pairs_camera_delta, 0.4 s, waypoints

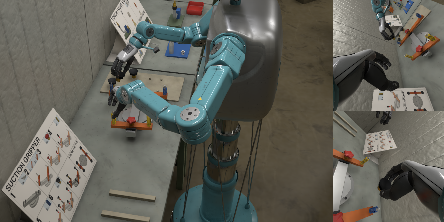R -205 -167 1972, -32 77 55, -61 28 -74, 32, tips 15 22 124, 24 69 126, 7 69 125. L -199 -7 1668, -43 67 61, 19 73 -66, 52, tips 16 -13 125, 24 -80 125, 6 -80 125. Base. Camera 2167, 1 -78 -63

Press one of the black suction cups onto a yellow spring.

R: position x=-13 y=+58 z=-80 rotation rx=-1.3 ry=+3.5 rz=-4.9 grip=-15 thumb thumb_x=+1 thumb_y=+12 thumb_z=-2 index index_x=-1 index_y=-7 index_z=-1 middle middle_x=+0 middle_y=-6 middle_z=-2 | L: position x=+0 y=+0 z=+0 grip=+1 thumb thumb_x=+0 thumb_y=+0 thumb_z=+0 index index_x=+0 index_y=-1 index_z=+0 middle middle_x=+0 middle_y=+0 middle_z=+0
